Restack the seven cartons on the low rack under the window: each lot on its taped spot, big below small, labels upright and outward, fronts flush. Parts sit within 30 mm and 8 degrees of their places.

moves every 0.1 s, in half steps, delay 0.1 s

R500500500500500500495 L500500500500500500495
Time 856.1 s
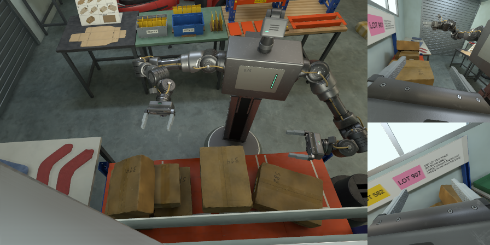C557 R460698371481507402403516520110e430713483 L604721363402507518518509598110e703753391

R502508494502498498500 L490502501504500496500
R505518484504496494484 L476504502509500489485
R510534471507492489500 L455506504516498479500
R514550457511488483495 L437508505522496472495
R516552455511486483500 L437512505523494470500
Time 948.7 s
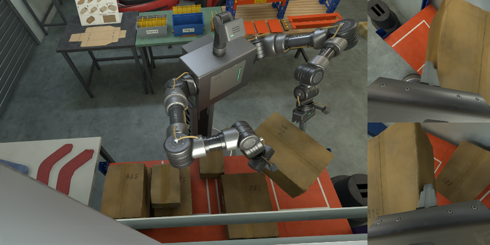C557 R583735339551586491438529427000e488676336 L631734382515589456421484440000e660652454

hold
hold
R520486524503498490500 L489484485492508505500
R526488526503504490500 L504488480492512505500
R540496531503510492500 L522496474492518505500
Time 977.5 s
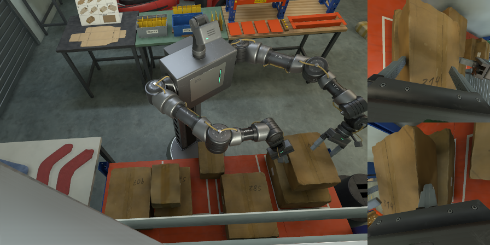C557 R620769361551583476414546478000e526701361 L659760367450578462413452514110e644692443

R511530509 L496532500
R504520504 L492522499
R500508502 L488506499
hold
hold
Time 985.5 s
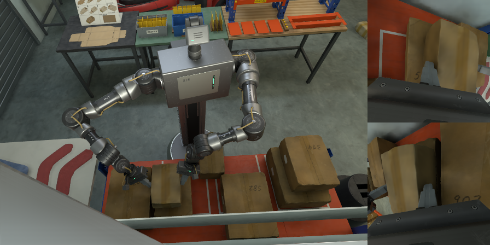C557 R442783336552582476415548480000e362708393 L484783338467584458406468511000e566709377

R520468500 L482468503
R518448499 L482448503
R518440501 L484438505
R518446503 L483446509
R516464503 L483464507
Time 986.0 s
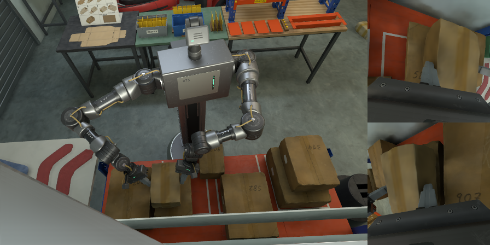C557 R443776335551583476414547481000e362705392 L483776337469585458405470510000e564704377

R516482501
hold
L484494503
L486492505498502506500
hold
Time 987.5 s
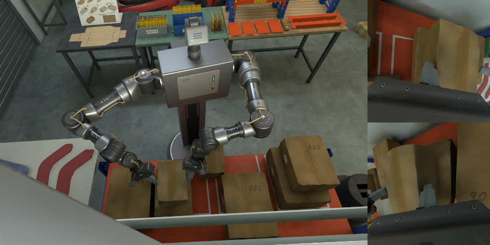C557 R454772336551583476414547481000e368704385 L495772339469585457405470510000e576702377

R633494517 L601494514
R631492517 L601494514
R633490517 L603494515
R633492517 L603494515
R633494515 L601494514500504506500
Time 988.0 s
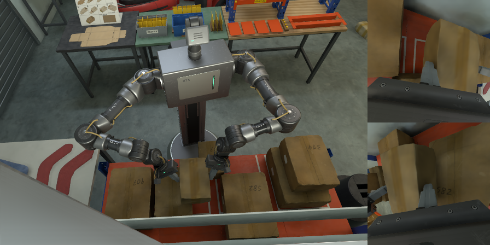C557 R485773340551583476414547481000e393706363 L526772341469585457405470510000e609702386

R633492515e617496441 L603494513
R633492517499500494500e623496450 L601492512e599496564
R631490517 L601492512e593494568
R631490517 L601492512e584500573
R631490517 L601494514
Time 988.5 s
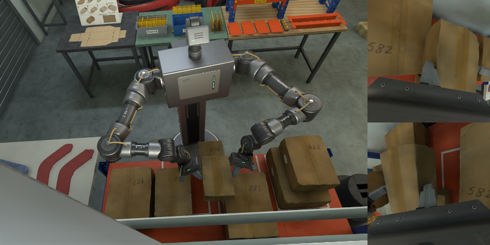C557 R511773342551583476414547482000e416705353 L552772344468584457405470511000e629701398

R631490515 L601494512
R629492517 L599494512
R619494516 L590496509500504504500
R603500515 L575502510
R571514510 L548518508
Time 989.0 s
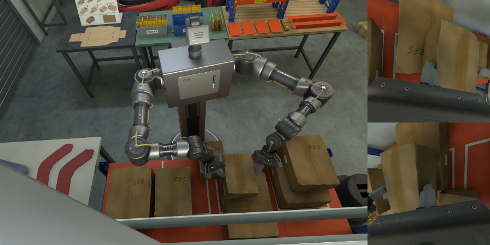C557 R542773345550583476414547482000e449706350 L582772346468585457405470511000e648703420

R542526505 L524530506
R518528501 L504530502
R508520501 L496522500
R506508502 L492510501
R508502503
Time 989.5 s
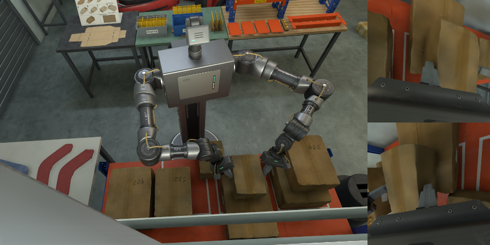C557 R548779346551582476414548481000e452711350 L589779347467584457406469512000e650707423

L492502501
hold
hold
R502500500 L498502502
R496500500 L508502503
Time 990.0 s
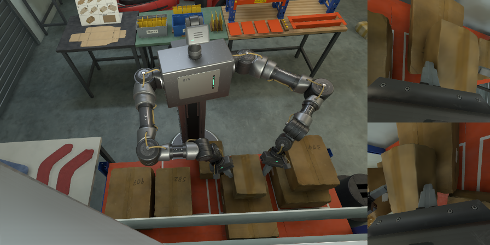C557 R548779346552582475415549481000e452712350 L589779347467584457406469512000e650707423

R492494499500500500500 L514494503
R488484499 L514484503502500502510e507486511
R488462499 L506460500500500502509e505472506
R486442499500502500500e492446495 L494440501500498504536
R478430498498506504500e497436494 L472424504497494512500
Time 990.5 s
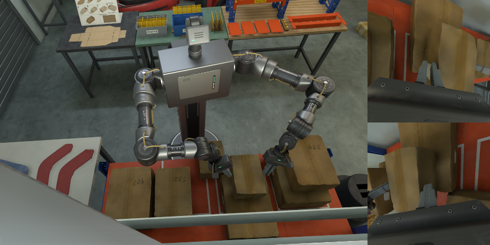C557 R546775346552582475415549481000e450710350 L591774347465584457406467512010e651705425

R466434497496510506500e494438498 L449424508494490522540
R456440496495512508500e492438499 L433428509494486528540
R450448494495514510500 L427436510493486532540
R449452492493514509500 L425440508493486532540
R452458494493514507500e492444505 L429446508494486530540
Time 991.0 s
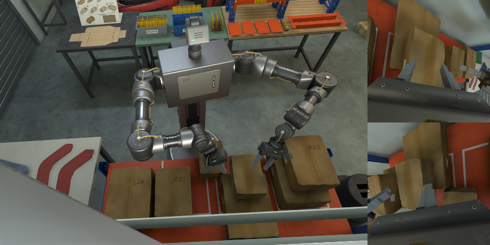C557 R536760345545583468411544488000e448694349 L577757349454573450414449505068e653701427

R462466495496510506500e493444507 L443454507494488524535
R472474498498508506500e496458506 L459466507495492518500
R482486499 L476480504497494512500
R494494500500502502500
hold
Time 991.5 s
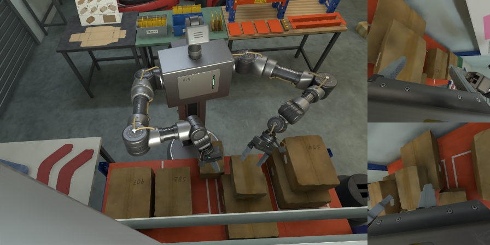C557 R529753344539584462408539493000e446683351 L566748351448563443423436500110e653702427

hold
hold
hold
hold
R500500502
R500500502
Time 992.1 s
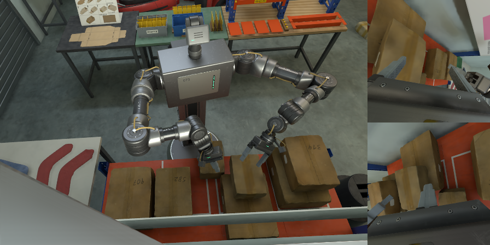C557 R529753344539584462408539493000e446683351 L566748351447563443423436500110e653702427

hold
L498500502
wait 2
L500500500 B500500501
B500500509
B500500522
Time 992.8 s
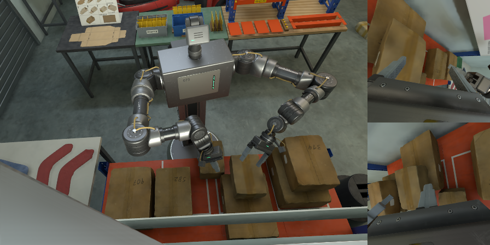C557 R529753344539584462408539493000e446683351 L566748351447563443423436500110e653702427

R502500502 B500500539
L506500502 B500500552
R506500504 B500500563
L506500504 B500500571
R502498502 B500500576
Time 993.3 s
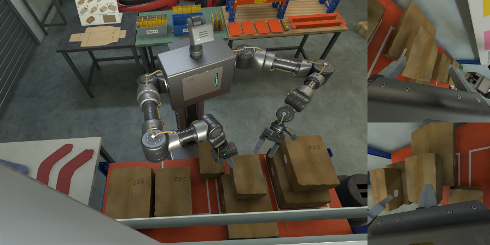C557 R551753351545584469411539477000e464683344 L586748363458563435424436487110e658702449

R500498500 B500500577
B500500575
B500500570
B500500561
B500500549
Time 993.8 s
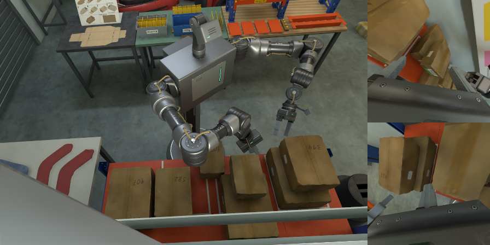C557 R582753368551584482420539455000e501683339 L613748390476563426430436468110e659702492

R496500498 L496498498 B500500536
L496498496 B500500520
hold
R496500496 L497500494
hold
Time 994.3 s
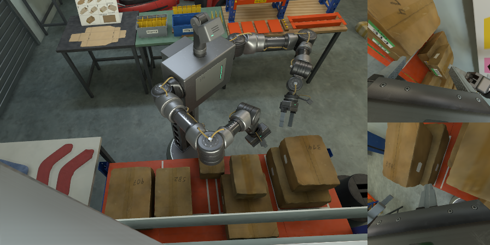C557 R591753376553584486424539448000e516683340 L620748400483563424434436462110e656702510

hold
hold
hold
R494492496498502500500 L490506497496498504500
R485484489498504502500e494464505 L477514490493494507500
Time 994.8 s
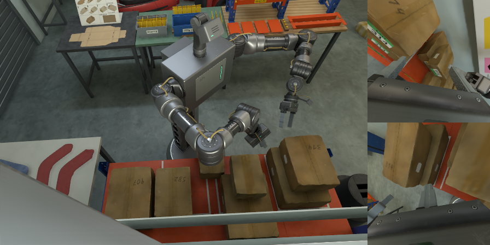C557 R591753375553584486424539448000e516683340 L619748399483563424433436462110e656702509

R475472482494508503500e489440509 L459528483489490513500
R468462475492512503500e485422515 L446534477483488517500
R460454473492514503500e478408520 L434544474478486522500
R458450470492516505500e474402526 L430544472476484524500
R454450468490516505500e474412526 L426548472476484526500
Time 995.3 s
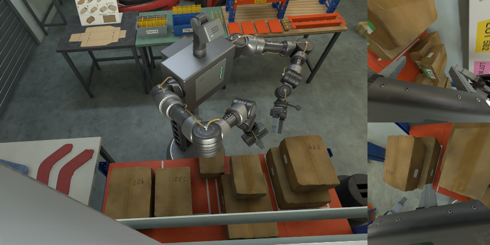C557 R582743369548584476418534454000e511664344 L606757394482548414449421466110e655719505

R454452468490516505500e474422528 L428548472474482526500
R455450466490516505500e469422530 L430548470474482526500
R456450468490516505500e467430529 L430548472474482526500
R454450468489514507500e467430535 L432546472476482524500
R454450468491514507500e465434535 L432548474476482524500
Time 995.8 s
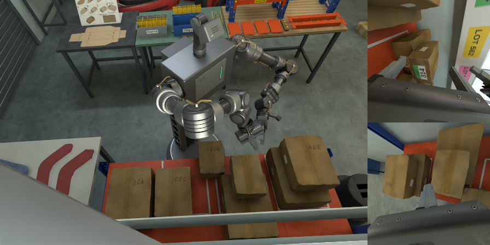C557 R571732361541583463411527462000e503646351 L588769387487526404473406478110e641753502

R454448468492516505500 L432548472474482524500
R454450468490516505500e465448531 L432548474474482524500
R456452470490516505500e465446539 L434546474476482524500
R462456475492514503500e469454536 L442538477478484520500
R471466482494510503500 L453532482483488517500
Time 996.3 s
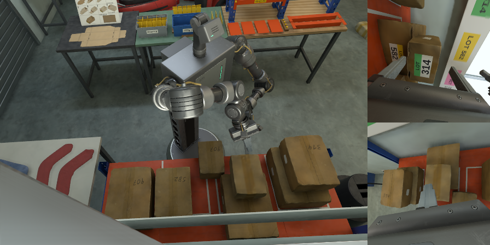C557 R560719354532581452406521472000e494632359 L572780380498505400495400495110e613780499

R479476484496506504500 L469522487489492511500
R491490491498504502500 L485512493494496505500
L494504498498498502500
R500500500 L500500500
hold
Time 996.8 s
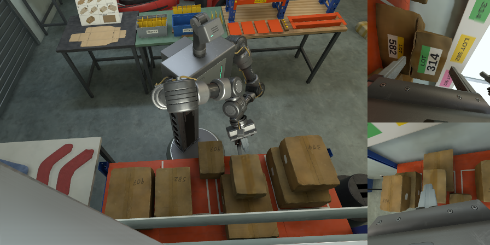C557 R558716352529581449405519475000e492630360 L568783379502500400500400500110e605784497

hold
R500500500 L499500486
L498500472500498500500
L499500460
L500500456
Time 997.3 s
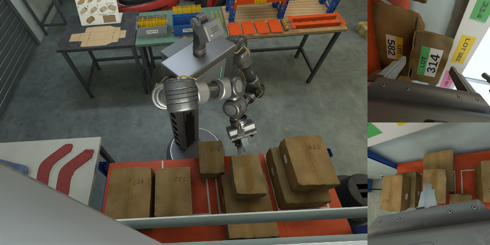C557 R558716352529581449405519475000e492630360 L568783375503500400500400500110e604784495

L502500456
L502500456
L501500458
L502498456
L501500460
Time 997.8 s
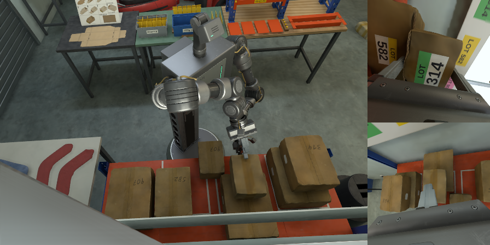C557 R558716352529581449405519475000e492630360 L568783363503500400500400500110e601784484

L501498466
L500500480
hold
hold
hold
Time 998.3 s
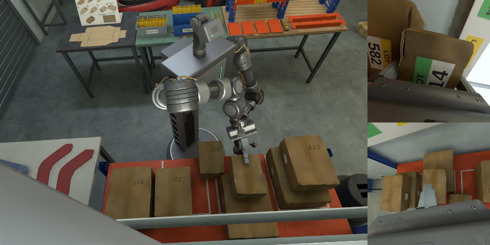C557 R558716352529581449405519475000e492630360 L568783358503500400500400500110e601783480

L500500502500500500480
hold
L500500500
hold
hold
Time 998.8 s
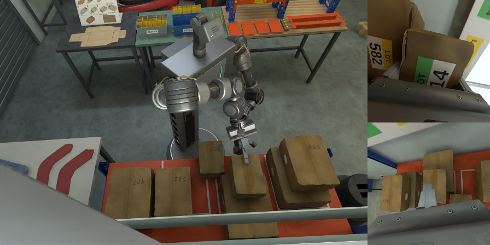C557 R558716352529581449405519475000e492630360 L568784359503500400500400500099e600783481

hold
hold
hold
L500490500
L500476500e513492493
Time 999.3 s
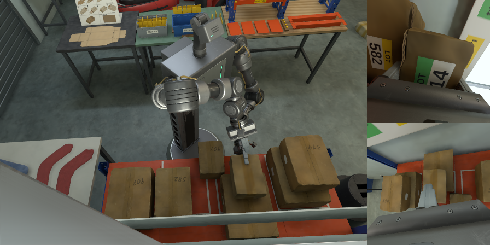C557 R558716352529581449405519475000e492630360 L568784359503501400500400499099e601783480

L500458500
L500438500
L498434502
L498440502
L498462502
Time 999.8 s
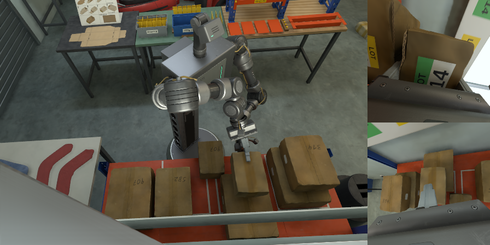C557 R558716352529581449405519475000e492630360 L568772359503502400500400498099e604780478

L500480500
hold
hold
hold
L507490507495500510500
L517482511496500522500
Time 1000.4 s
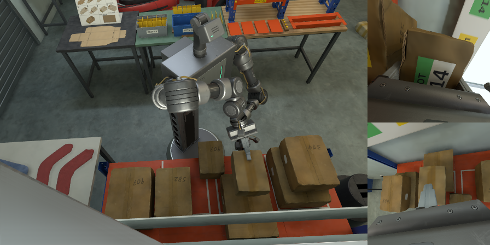C557 R558716352529581449405519475000e492630360 L568770358503502400500400498099e605780478

L533472519495500536500
L542464524494500548500
L554460529493498558500
L556454531493498564500e539484535
L558454531493498564500
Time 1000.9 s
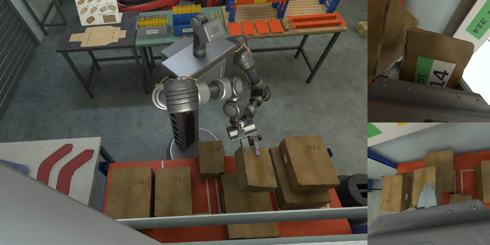C557 R558716352529581449405519475000e492630360 L576764363503502400533405499099e611778483

L558452531493498566500
L558454531493498566500
L558452531493498566500
L558452531493498566500
L558454531493498566500
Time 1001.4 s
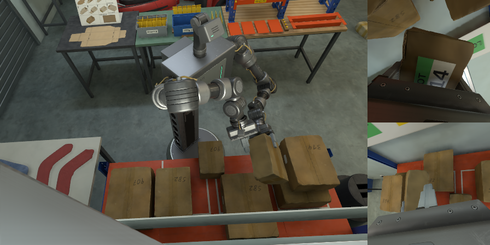C557 R558716352529581449405519475000e492630360 L591754370504502400578438502099e622772492

L558454531493500566500e549460538
L560454531493500566500e549454540
L560456531493498566500e545454542
L558458531493498566500e537458541
L558458531492498568500e535456543
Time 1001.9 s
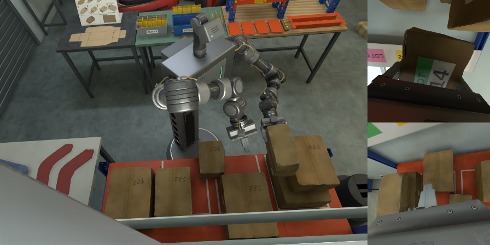C557 R558716352529581449405519475000e492630360 L605744378504502400599489504099e634761501

L558458531492498568500e532456545
L556460531493498566500e528456544
L558464531493498566500e524458546
L558466531493498566500e520460546
L558470531493498566500e514464545
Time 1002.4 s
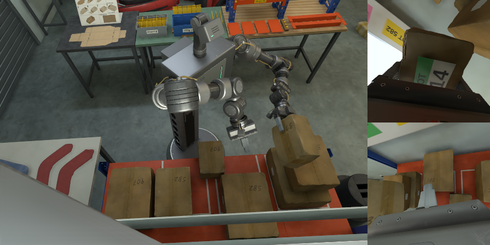C557 R558716352529581449405519475000e492630360 L620735385504502400589546505099e643749512

L556474531491498563500e512468545
L554476531489498559500
L544486526492498550500
L535488519493498540500
L525494514493498532500
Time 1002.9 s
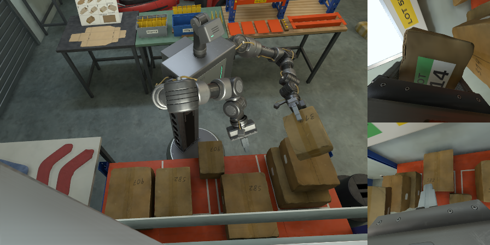C557 R558716352529581449405519475000e492630360 L633730392505501400554584503099e646740523

L525496514494500530500
L533502519495500538500
L542508524494500548500
L546522526492498551500
L540536523492498546500
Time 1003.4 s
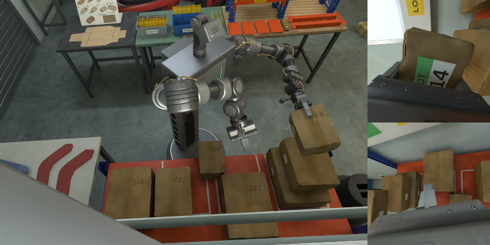C557 R558716352529581449405519475000e492630360 L641731396505501400524597502099e646738529

L525542514496498530500
L511540507497500514500
L502542500496500504500
L498548500
L496550500
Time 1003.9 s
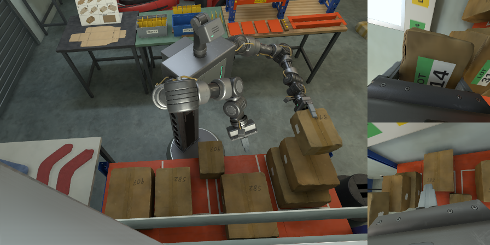C557 R558716352529581449405519475000e492630360 L648742400506500400500600500099e643741533

L498548502498500500500e492516497
L498540502e492514497
L500534500
L498518500
L498504500
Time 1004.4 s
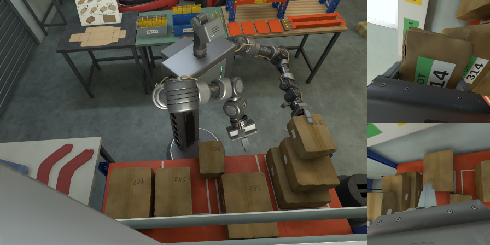C557 R558716352529581449405519475000e492630360 L648755400506500400500600500099e640747532

hold
hold
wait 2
L498492502
hold
hold
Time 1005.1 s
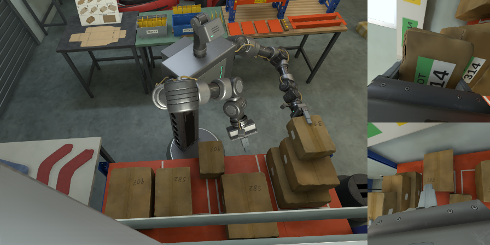C557 R558716352529581449405519475000e492630360 L648755400506500400500600500099e640747532

hold
L498498500500500500511
hold
hold
hold
L498502502
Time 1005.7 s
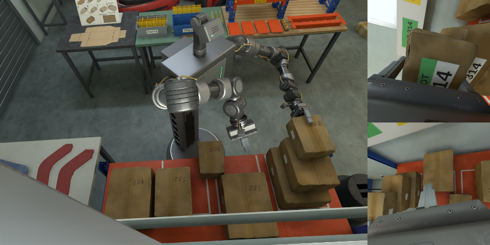C557 R558716352529581449405519475000e492630360 L648754400506501400500600501110e640746532

L499500516
L497500534
L496500554
L495500566
L494500570
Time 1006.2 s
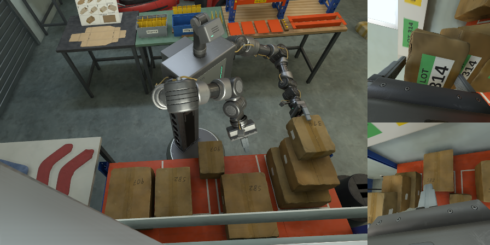C557 R558716352529581449405519475000e492630360 L647754407506500400500600501110e639742541

L495500564498500498497
L497500542499500488500
L499500518502500474492
L500500502503502458500
L500500498504502448495
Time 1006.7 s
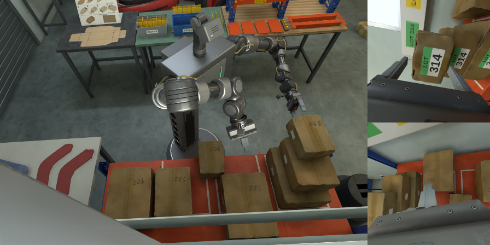C557 R558716352529581449405519475000e492630360 L646754418506500400512599501102e638737548

L500500498503502440500
L500498498503500438494
L500500498503500436500
L500500498503500438497
L500500500503502436500
